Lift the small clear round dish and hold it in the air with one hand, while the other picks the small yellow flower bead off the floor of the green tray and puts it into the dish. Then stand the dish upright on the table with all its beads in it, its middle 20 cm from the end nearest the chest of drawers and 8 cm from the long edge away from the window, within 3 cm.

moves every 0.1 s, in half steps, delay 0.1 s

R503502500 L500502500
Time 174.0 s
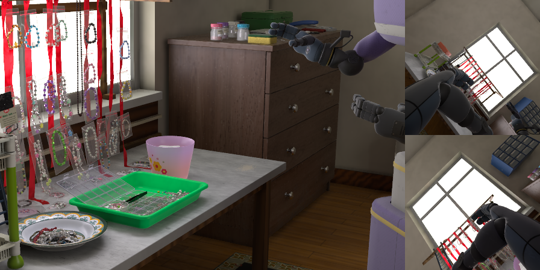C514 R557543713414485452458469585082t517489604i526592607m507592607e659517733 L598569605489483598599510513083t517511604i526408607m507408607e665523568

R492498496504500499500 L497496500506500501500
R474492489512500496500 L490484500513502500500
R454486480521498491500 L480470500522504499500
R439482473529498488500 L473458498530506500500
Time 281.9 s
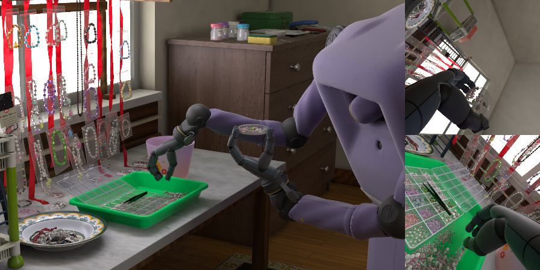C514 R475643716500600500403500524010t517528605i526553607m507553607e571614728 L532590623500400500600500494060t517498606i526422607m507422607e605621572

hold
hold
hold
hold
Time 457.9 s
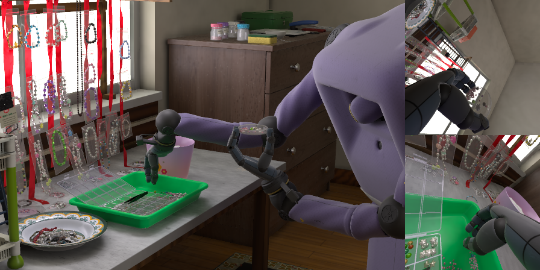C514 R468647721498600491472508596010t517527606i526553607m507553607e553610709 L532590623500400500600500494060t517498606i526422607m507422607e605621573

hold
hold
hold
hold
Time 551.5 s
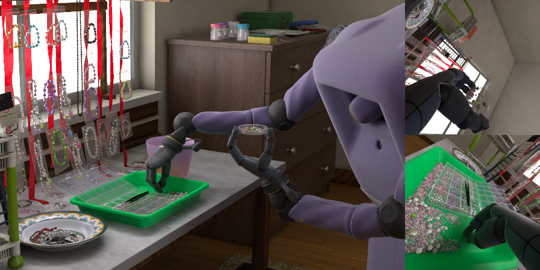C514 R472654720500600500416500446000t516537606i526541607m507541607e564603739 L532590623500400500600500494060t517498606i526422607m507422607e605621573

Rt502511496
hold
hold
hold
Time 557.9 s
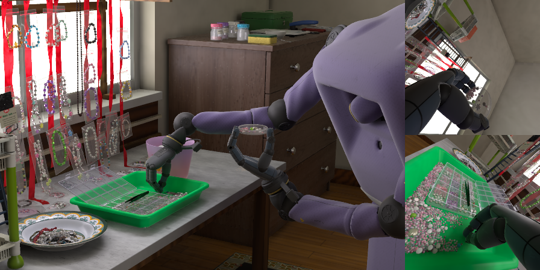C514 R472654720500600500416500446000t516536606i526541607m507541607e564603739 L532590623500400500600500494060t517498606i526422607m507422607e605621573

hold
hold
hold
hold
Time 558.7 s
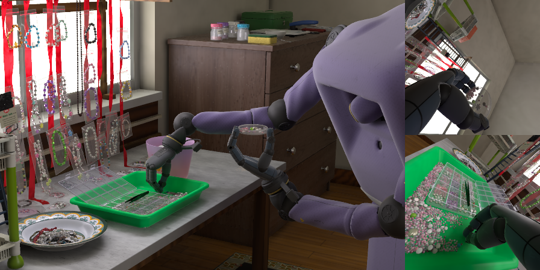C514 R472654720500600500416500446000t516536606i526541607m507541607e564603739 L532590623500400500600500494060t517498606i526422607m507422607e605621573

hold
hold
hold
hold
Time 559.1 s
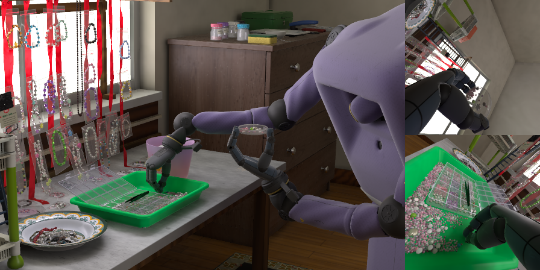C514 R472654720500600500416500446000t516536606i526541607m507541607e564603739 L532590623500400500600500494060t517498606i526422607m507422607e605621573

hold
hold
hold
hold
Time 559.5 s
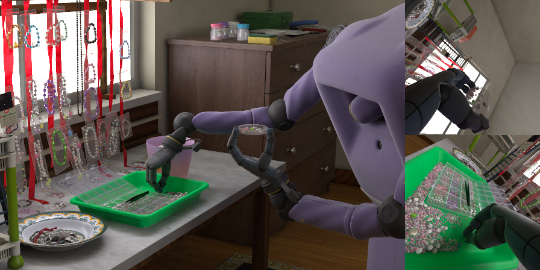C514 R472654720500600500416500446000t516536606i526541607m507541607e564603739 L532590623500400500600500494060t517498606i526422607m507422607e605621573

hold
hold
hold
hold
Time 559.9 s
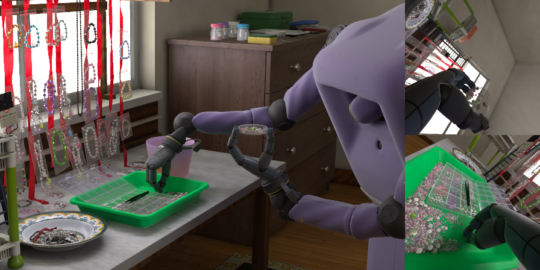C514 R472654720500600500416500446000t516536606i526541607m507541607e564603739 L532590623500400500600500494060t517498606i526422607m507422607e605621573

hold
hold
hold
hold
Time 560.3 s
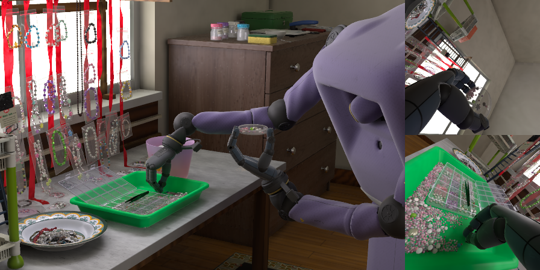C514 R472654720500600500416500446000t516536606i526541607m507541607e564603739 L532590623500400500600500494060t517498606i526422607m507422607e605621573

hold
hold
hold
hold
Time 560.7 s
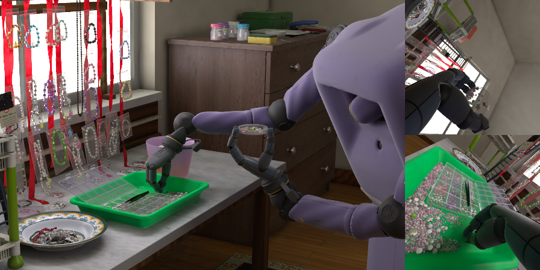C514 R472654720500600500416500446000t516536606i526541607m507541607e564603739 L532590623500400500600500494060t517498606i526422607m507422607e605621573

hold
hold
hold
hold
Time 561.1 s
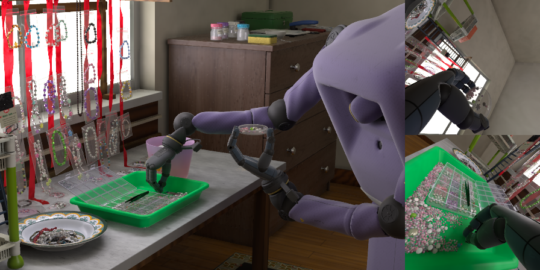C514 R472654720500600500416500446000t516536606i526541607m507541607e564603739 L532590623500400500600500494060t517498606i526422607m507422607e605621573

hold
hold
hold
hold
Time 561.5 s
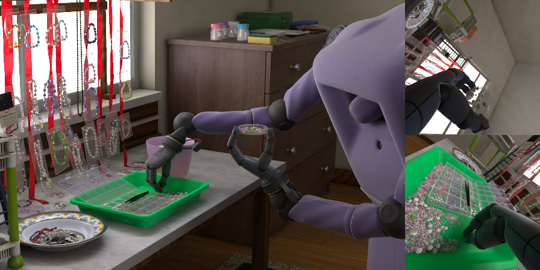C514 R472654720500600500416500446000t516536606i526541607m507541607e564603739 L532590623500400500600500494060t517498606i526422607m507422607e605621573

hold
hold
hold
hold
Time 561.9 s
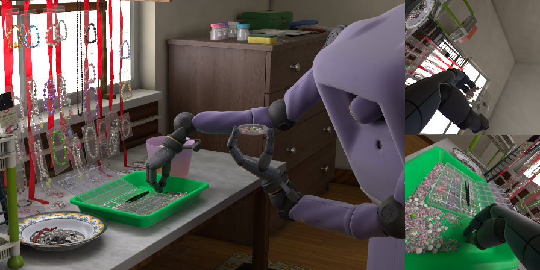C514 R472654720500600500416500446000t516536606i526541607m507541607e564603739 L532590623500400500600500494060t517498606i526422607m507422607e605621573

hold
hold
R502498499
R502496499
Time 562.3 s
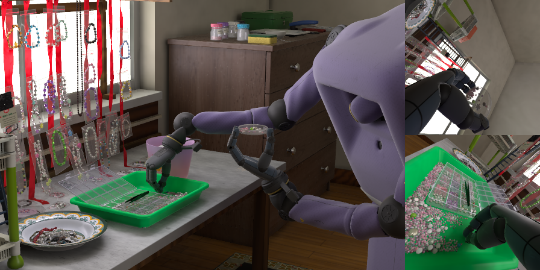C514 R472654720500600500416500446000t516536606i526541607m507541607e564603739 L532590623500400500600500494060t517498606i526422607m507422607e605621573

R503496500
hold
hold
hold
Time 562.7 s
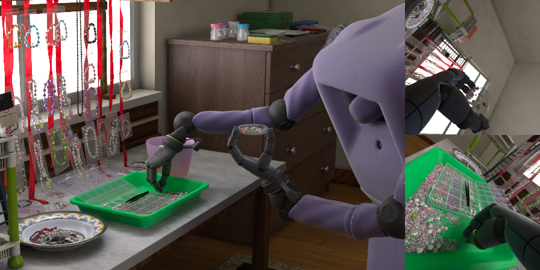C514 R472654720500600500416500446000t516536606i526541607m507541607e564603740 L532590623500400500600500494060t517498606i526422607m507422607e605621573

hold
hold
hold
hold
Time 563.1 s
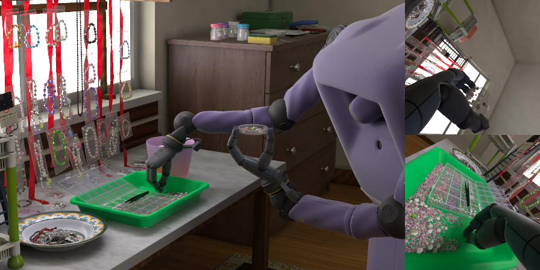C514 R472653720500600500416500446000t516536606i526541607m507541607e564603740 L532590623500400500600500494060t517498606i526422607m507422607e605621573

hold
hold
hold
hold
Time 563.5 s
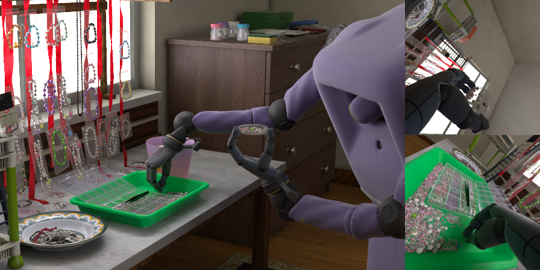C514 R472653720500600500416500446000t516536606i526541607m507541607e564603740 L532590623500400500600500494060t517498606i526422607m507422607e605621573

hold
hold
hold
hold
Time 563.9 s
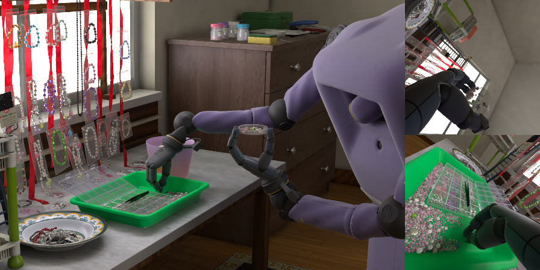C514 R472653720500600500416500446000t516536606i526541607m507541607e564603740 L532590623500400500600500494060t517498606i526422607m507422607e605621573

hold
hold
hold
hold
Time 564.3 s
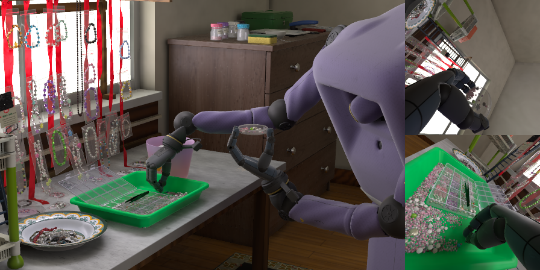C514 R472653720500600500416500446000t516536606i526541607m507541607e564603740 L532590623500400500600500494060t517498606i526422607m507422607e605621573

hold
hold
hold
hold
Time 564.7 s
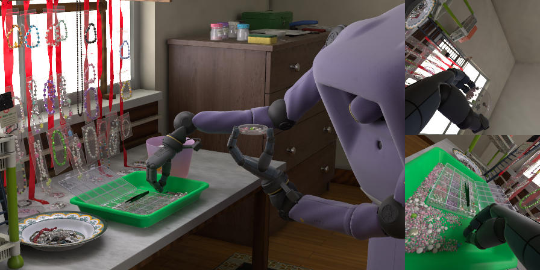C514 R472653720500600500416500446000t516536606i526541607m507541607e564603740 L532590623500400500600500494060t517498606i526422607m507422607e605621573

hold
hold
hold
hold
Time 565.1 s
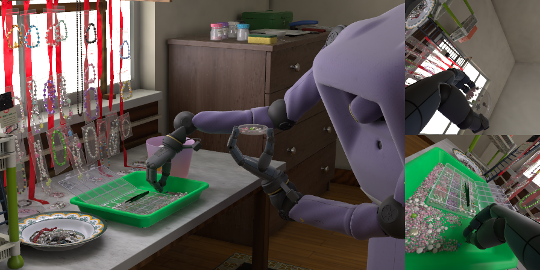C514 R472653720500600500416500446000t516536606i526541607m507541607e564603740 L532590623500400500600500494060t517498606i526422607m507422607e605621573

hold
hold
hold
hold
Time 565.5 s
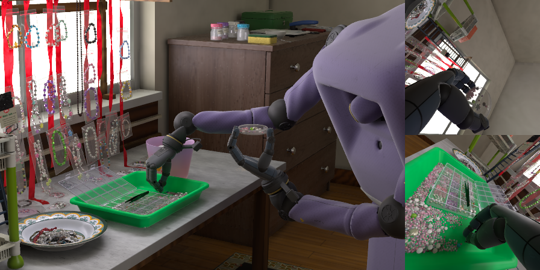C514 R472653720500600500416500446000t516536606i526541607m507541607e564603740 L532590623500400500600500494060t517498606i526422607m507422607e605621573

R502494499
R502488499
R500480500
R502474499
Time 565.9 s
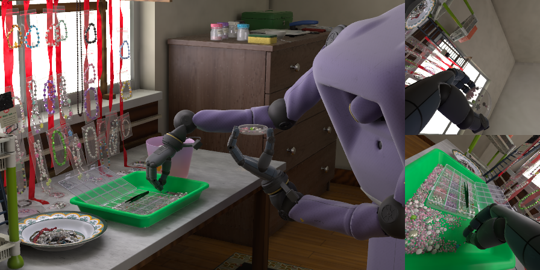C514 R472652720500600500416500446000t516537605i526540606m507540606e564603740 L532590623500400500600500494060t517498606i526422607m507422607e605621573

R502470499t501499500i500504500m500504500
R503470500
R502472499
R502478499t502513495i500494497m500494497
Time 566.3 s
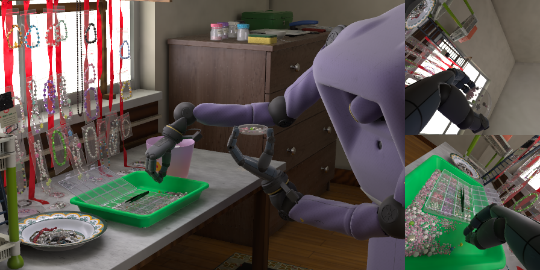C514 R472646720500600500415500447000t517537605i526543607m507543607e564601742 L532590623500400500600500494060t517498606i526422607m507422607e605621573

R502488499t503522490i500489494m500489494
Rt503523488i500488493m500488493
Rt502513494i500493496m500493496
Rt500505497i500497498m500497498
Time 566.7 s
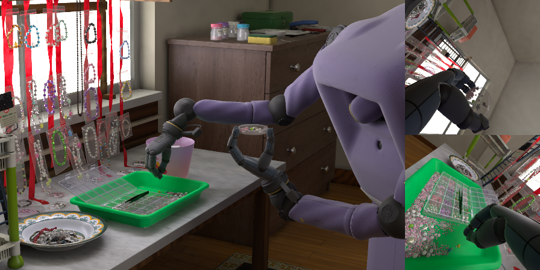C514 R472643720500600500415500447000t517540604i526543606m507543606e564600743 L532590623500400500600500494060t517498606i526422607m507422607e605621573

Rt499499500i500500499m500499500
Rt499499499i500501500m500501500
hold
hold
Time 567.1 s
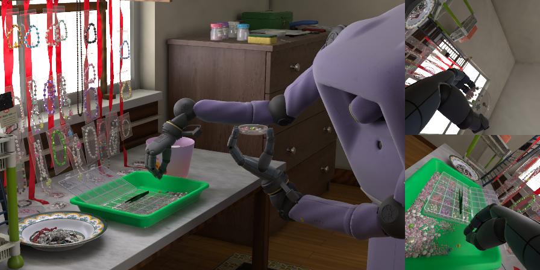C514 R472643720500600500415500447000t517538605i526544606m507544606e564600743 L532590623500400500600500494060t517498606i526422607m507422607e605621573

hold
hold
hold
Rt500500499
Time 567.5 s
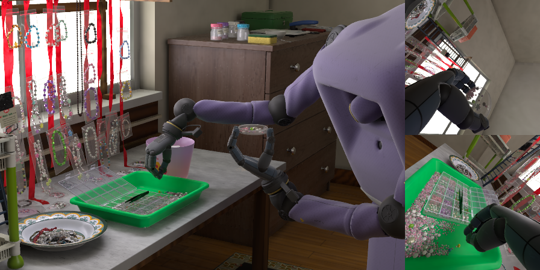C514 R472643720500600500415500447000t517537604i526544606m507544606e564600743 L532590623500400500600500494060t517498606i526422607m507422607e605621573

hold
hold
hold
Rt500501500
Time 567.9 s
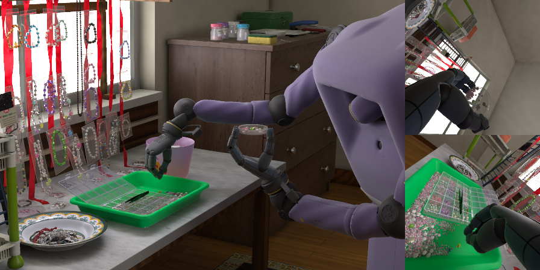C514 R472643720500600500415500447000t517537603i526544606m507544606e564600743 L532590623500400500600500494060t517498606i526422607m507422607e605621573

hold
Rm500501501
hold
hold
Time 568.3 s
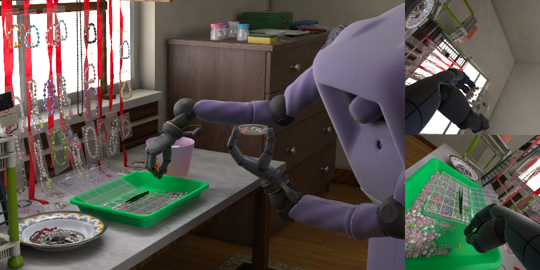C514 R472643720500600500415500447000t517537604i526544606m507544606e564600743 L532590623500400500600500494060t517498606i526422607m507422607e605621573

hold
hold
hold
hold
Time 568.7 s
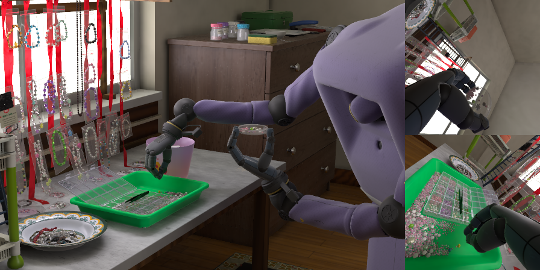C514 R472643720500600500415500447000t517537604i526544606m507544606e564600743 L532590623500400500600500494060t517498606i526422607m507422607e605621573

hold
hold
hold
Rt501500500
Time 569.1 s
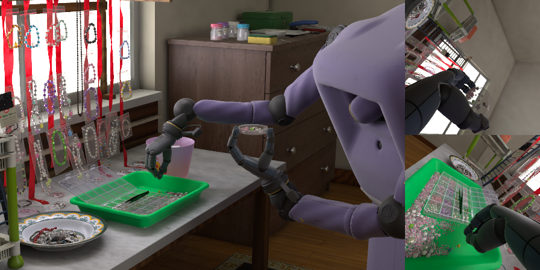C514 R472643720500600500415500447000t517537604i526544606m507544606e564600743 L532590623500400500600500494060t517498606i526422607m507422607e605621573

hold
hold
Ri500501500
hold
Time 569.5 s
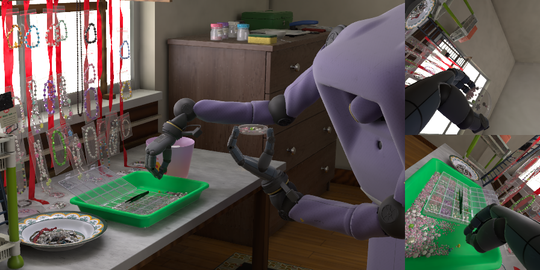C514 R472643720500600500415500447000t517537604i526544606m507544606e564600743 L532590623500400500600500494060t517498606i526422607m507422607e605621573

Rt500500499
hold
hold
hold
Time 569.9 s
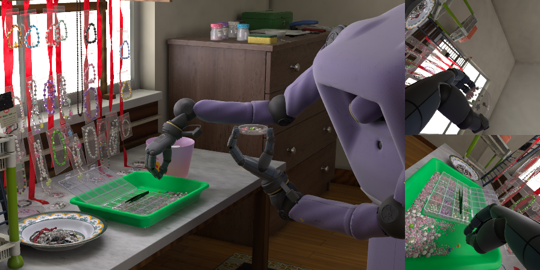C514 R472643720500600500415500447000t517536603i526545606m507545606e564600743 L532590623500400500600500494060t517498606i526422607m507422607e605621573

Rt500501500
hold
Ri500499500
Rm500499500
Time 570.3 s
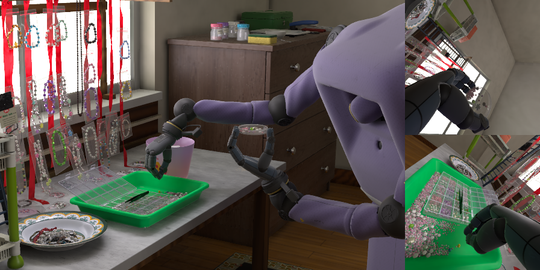C514 R472643720500600500415500447000t517536603i526545606m507545606e564600743 L532590623500400500600500494060t517498606i526422607m507422607e605621573

hold
hold
Rt501502500
hold
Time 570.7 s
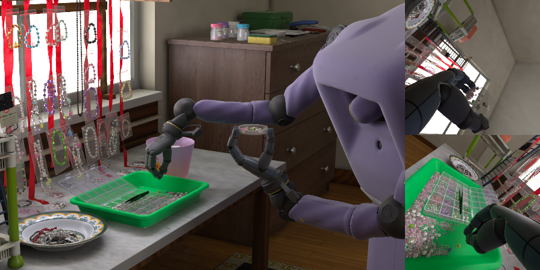C514 R472643720500600500415500447000t517536603i526544607m507544607e564600743 L532590623500400500600500494060t517498606i526422607m507422607e605621573

hold
hold
hold
hold
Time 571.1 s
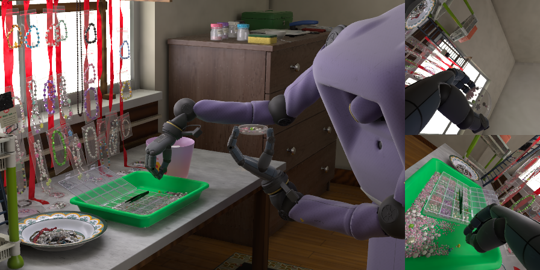C514 R472643720500600500415500447000t517536604i526545607m507545607e564600743 L532590623500400500600500494060t517498606i526422607m507422607e605621573

hold
hold
Rm500498500
hold
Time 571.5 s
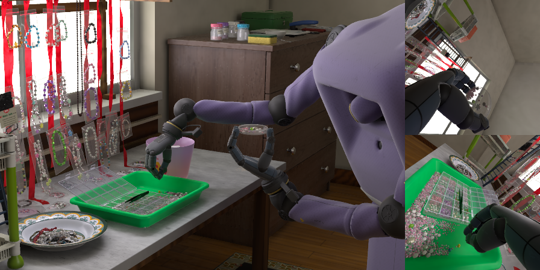C514 R472643720500600500415500447000t517536604i526545607m507545607e564600743 L532590623500400500600500494060t517498606i526422607m507422607e605621573

Rm500498499
hold
hold
hold
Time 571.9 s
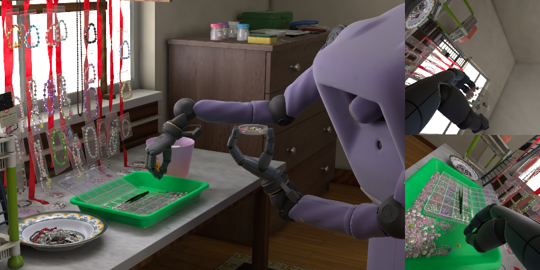C514 R472643720500600500415500447000t517536604i526544607m507544607e564600743 L532590623500400500600500494060t517498606i526422607m507422607e605621573

hold
hold
hold
hold
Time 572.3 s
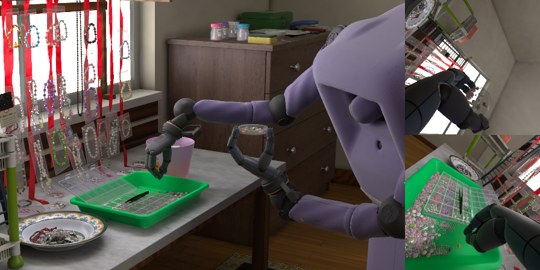C514 R472643720500600500415500447000t517536604i526544607m507544607e564600743 L532590623500400500600500494060t517498606i526422607m507422607e605621573

Rm500498499
hold
hold
hold
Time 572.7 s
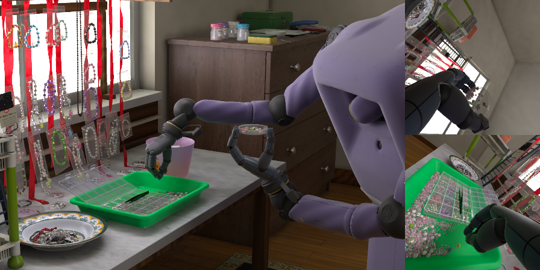C514 R472643720500600500415500447000t517536604i526544607m507544607e564600743 L532590623500400500600500494060t517498606i526422607m507422607e605621573

hold
hold
hold
hold
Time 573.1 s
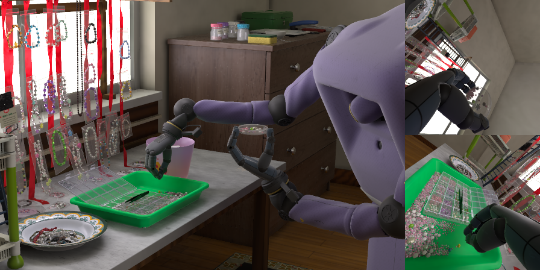C514 R472643720500600500415500447000t517536604i526544607m507544607e564600743 L532590623500400500600500494060t517498606i526422607m507422607e605621573

hold
hold
hold
hold
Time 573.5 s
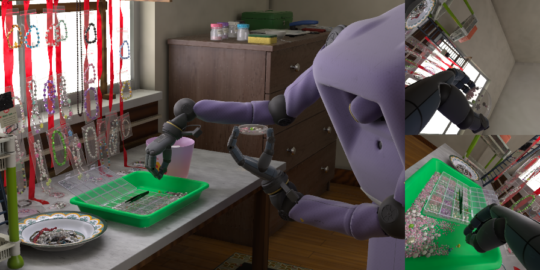C514 R472643720500600500415500447000t517536604i526544607m507544607e564600743 L532590623500400500600500494060t517498606i526422607m507422607e605621573

hold
hold
hold
hold
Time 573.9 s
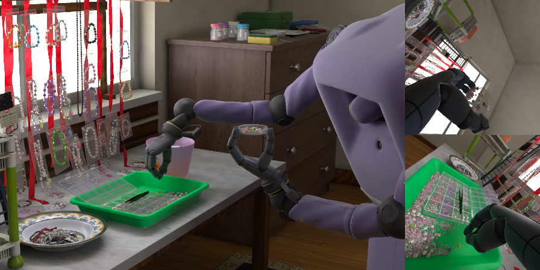C514 R472643720500600500415500447000t517536604i526544607m507544607e564600743 L532590623500400500600500494060t517498606i526422607m507422607e605621573

hold
hold
hold
hold
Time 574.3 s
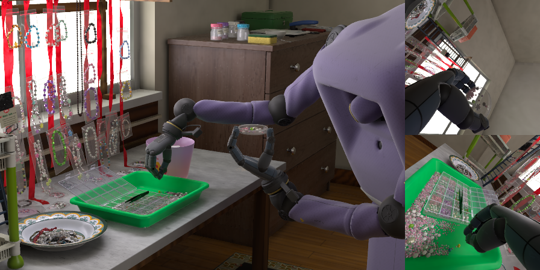C514 R472643720500600500415500447000t517536604i526544607m507544607e564600743 L532590623500400500600500494060t517498606i526422607m507422607e605621573

hold
hold
hold
hold
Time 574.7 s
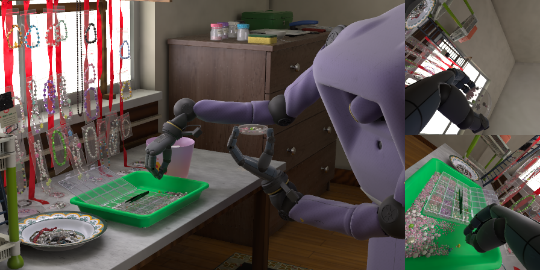C514 R472643720500600500415500447000t517536604i526544607m507544607e564600743 L532590623500400500600500494060t517498606i526422607m507422607e605621573

hold
hold
hold
hold
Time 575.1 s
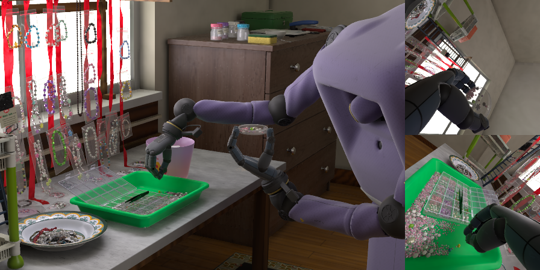C514 R472643720500600500415500447000t517536604i526544607m507544607e564600743 L532590623500400500600500494060t517498606i526422607m507422607e605621573

hold
hold
hold
hold
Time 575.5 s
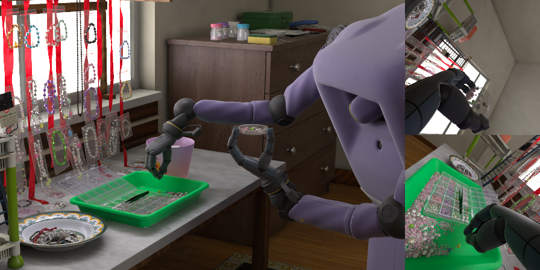C514 R472643720500600500415500447000t517536604i526544607m507544607e564600743 L532590623500400500600500494060t517498606i526422607m507422607e605621573

hold
hold
hold
hold
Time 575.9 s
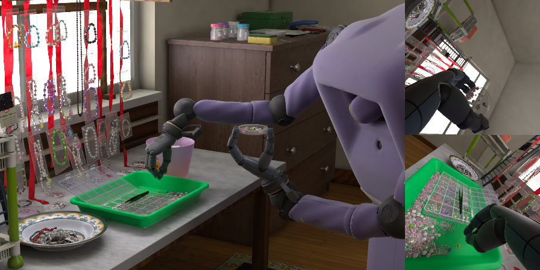C514 R472643720500600500415500447000t517536604i526544607m507544607e564600743 L532590623500400500600500494060t517498606i526422607m507422607e605621573

hold
hold
hold
hold
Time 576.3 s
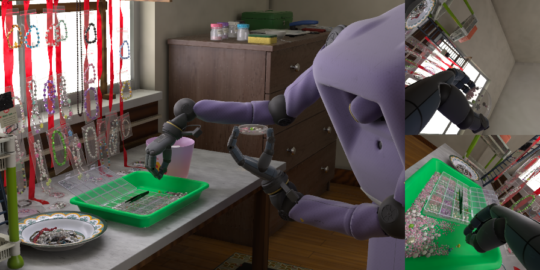C514 R472643720500600500415500447000t517536604i526544607m507544607e564600743 L532590623500400500600500494060t517498606i526422607m507422607e605621573

hold
hold
hold
hold
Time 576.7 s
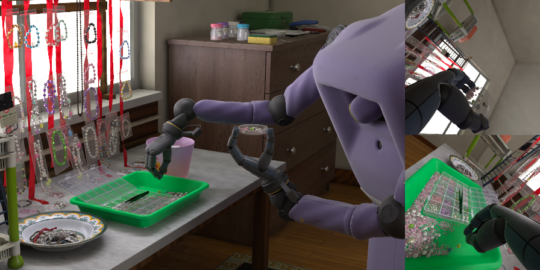C514 R472643720500600500415500447000t517536604i526544607m507544607e564600743 L532590623500400500600500494060t517498606i526422607m507422607e605621573

hold
hold
hold
hold
